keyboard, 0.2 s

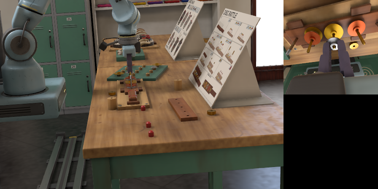R -62 325 1675, 0 100 0, 6 0 -100, 12. Base. Camera 405, -1 25 97, 100 6 0

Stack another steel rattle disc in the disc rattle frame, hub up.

> f18 x12
